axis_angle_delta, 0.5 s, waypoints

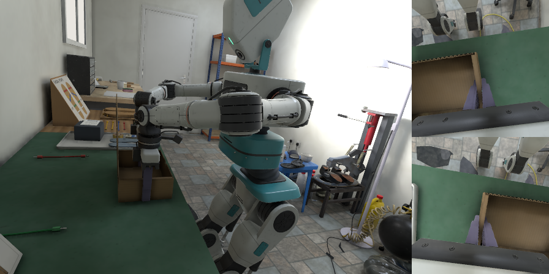R 460 -104 22, 0 0 -100, -2 100 0, 9. L 461 146 17, 0 0 -100, -2 100 0, 9. Base. Camera 538 824 422, -34 -90 -27, -94 31 12

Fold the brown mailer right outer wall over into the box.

right position: 0.0 0.0 -1.2; rotation: 0.57 0.72 0.40 0.1; gripper: 0.6
left position: 0.0 0.3 -0.2; rotation: 0.34 0.93 0.14 0.4; gripper: 0.6
base: 0.0 0.0 0.0
